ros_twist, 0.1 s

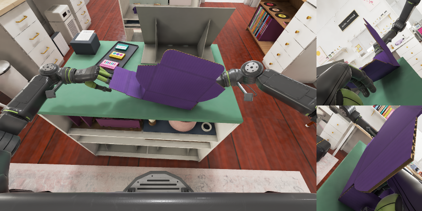R 463 -150 766, 3 41 -91, 8 91 41, 4, tips 15 37 123, 24 56 125, 7 56 125, -10 43 56, -22 42 51. L 491 203 794, 1 -70 -72, -3 72 -70, 21, tips 15 -29 125, 24 -65 125, 6 -65 125, -10 -40 66, -22 -39 59. Base. Head 0 55. Camera 94 0 1227, 57 0 -82, 0 -100 0

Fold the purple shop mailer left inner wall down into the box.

right_twist: {linear: {x: 0.000, y: 0.000, z: 0.000}, angular: {x: 0.00, y: 0.00, z: 0.00}}
right_gripper: {position: 0.000}
right_thumb: {thumb_x: 0.000, thumb_y: 0.000, thumb_z: 0.000}
right_index: {index_x: 0.000, index_y: 0.000, index_z: 0.000}
right_middle: {middle_x: 0.000, middle_y: 0.000, middle_z: 0.000}
right_ring: {ring_x: 0.000, ring_y: 0.000, ring_z: 0.000}
right_little: {little_x: 0.000, little_y: 0.000, little_z: 0.000}
left_twist: {linear: {x: -0.004, y: -0.112, z: -0.012}, angular: {x: -0.04, y: 0.04, z: -0.13}}
left_gripper: {position: 0.021}
left_thumb: {thumb_x: 0.000, thumb_y: 0.000, thumb_z: 0.000}
left_index: {index_x: 0.000, index_y: 0.000, index_z: 0.000}
left_middle: {middle_x: 0.000, middle_y: 0.000, middle_z: 0.000}
left_ring: {ring_x: 0.000, ring_y: 0.000, ring_z: 0.000}
left_little: {little_x: 0.000, little_y: 0.000, little_z: 0.000}
cmd_vel: {linear: {x: 0.000, y: 0.000}, angular: {z: 0.00}}
head: {pan: 0.00, tilt: 0.00}
